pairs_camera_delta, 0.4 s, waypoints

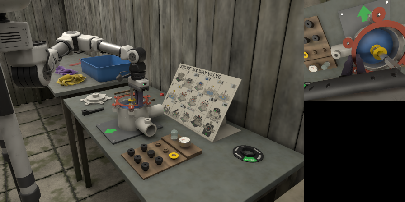R -59 10 1077, 3 93 37, -55 -29 78, 12. Base. Camera 1310, -3 -93 -37

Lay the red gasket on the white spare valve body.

position x=+0 y=+11 z=+4 rotation rx=-0.1 ry=+0.2 rz=-0.4 grip=+12 | base forward=+0 left=+0 turn_left=+0.0
